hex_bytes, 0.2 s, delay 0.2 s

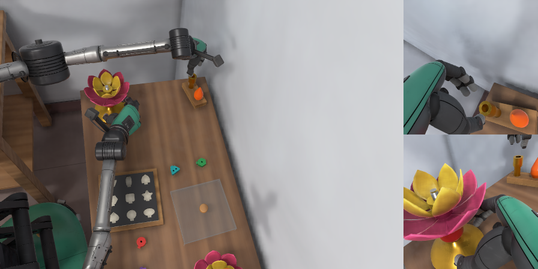R -153 899 557, -46 66 59, 73 -10 68, 56, tips 15 12 124, 24 82 125, 6 83 125, -10 40 67, -21 39 60. L 81 822 684, 1 100 0, -39 0 -92, 38, tips 15 -20 124, 24 -73 125, 6 -73 125, -10 -40 67, -21 -39 60. Base. Camera 1741, 11 87 47, 99 -13 0

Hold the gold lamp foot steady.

8008008008008008006AB8008008008008008008008008008008008008008008008008008008008008009C3800800800800800800800800800800800800800800800800800800
